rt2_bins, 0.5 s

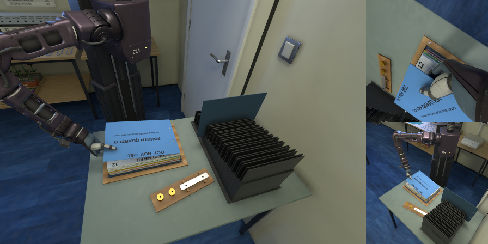R 274 -334 99, 78 61 -11, -2 -15 -99, 1, tips 12 32 104, 19 45 106, 4 44 105, -11 43 103, -24 42 92. Base. Camera 703 -518 660, -39 61 -70, 81 59 6

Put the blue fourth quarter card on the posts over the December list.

0 100 91 127 107 141 127 214 128 124 128 127 132 128 128 132 128 128 135 128 128 137 128 128 128 128
